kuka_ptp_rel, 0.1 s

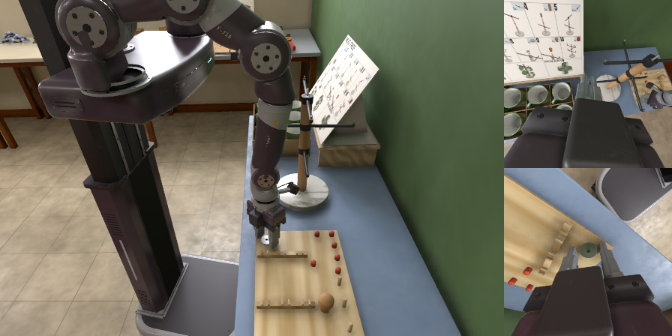R joints -15 76 42 71 0 -8 139, 328 -116 23, 1 0 -100, -83 56 0, 43. L joints 56 16 48 137 -51 -62 -20, 312 285 369, 77 -9 -63, -11 -99 0, 4. Torso joints 921. Base. Camera 446 -699 686, -20 79 -58, 97 22 -4

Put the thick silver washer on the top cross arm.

R: PTP_REL {A1 0.11, A2 0.10, A3 -0.10, A4 -0.11, A5 -0.27, A6 0.22, A7 -0.08}
R: GRIP(17.7)
L: PTP_REL {A1 -0.08, A2 0.00, A3 0.01, A4 -0.01, A5 0.07, A6 -0.02, A7 0.00}
L: GRIP(7.0)
